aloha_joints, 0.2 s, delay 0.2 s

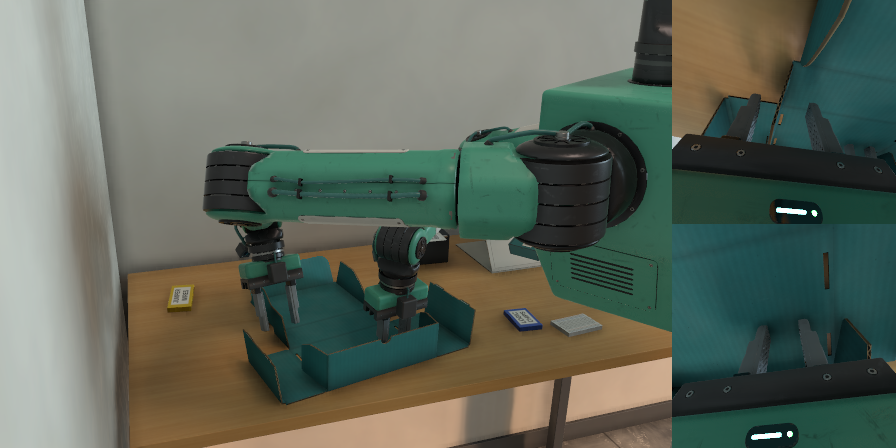R joints 73 7 -104 102 66 -81 120, 427 79 15, 7 -2 -100, -34 -94 0, 33. L joints 87 27 -114 75 104 -83 26, 607 198 45, -33 11 -94, -34 -94 0, 52. Torso joints 663. Base. Camera -217 959 649, 63 -70 -34, -75 -66 0
[1.521, 0.463, -1.990, 1.313, 1.812, -1.445, 0.450, 0.47, 1.276, 0.115, -1.811, 1.778, 1.157, -1.408, 2.091, 0.30, 0.663, 0.000, 0.000, 0.000]

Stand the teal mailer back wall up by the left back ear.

[1.520, 0.460, -1.988, 1.312, 1.813, -1.447, 0.452, 0.08, 1.259, 0.112, -1.830, 1.760, 1.137, -1.392, 2.088, 0.31, 0.662, 0.000, 0.000, 0.000]
